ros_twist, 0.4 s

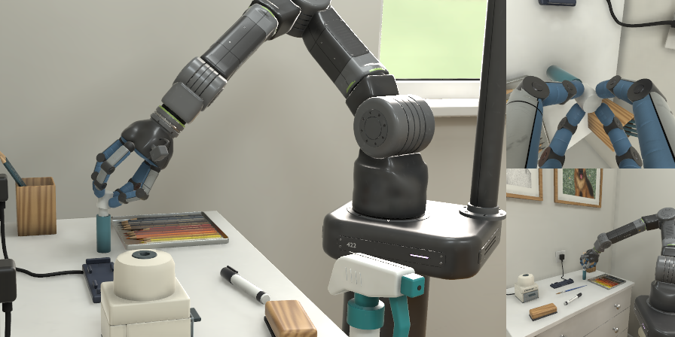R 404 -391 105, 45 -47 -76, -13 -88 47, 23, tips 0 -21 145, 19 0 145, 0 18 144, -19 0 145. Camera 1487 440 438, -87 -44 -21, -46 89 3

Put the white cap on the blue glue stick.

twist: {linear: {x: 0.005, y: -0.008, z: -0.015}, angular: {x: 0.25, y: 0.25, z: 0.00}}
gripper: {position: 0.009}
thumb: {thumb_x: 0.000, thumb_y: 0.000, thumb_z: 0.000}
index: {index_x: 0.000, index_y: 0.000, index_z: 0.000}
middle: {middle_x: 0.000, middle_y: 0.000, middle_z: 0.000}
ring: {ring_x: 0.000, ring_y: 0.000, ring_z: 0.000}
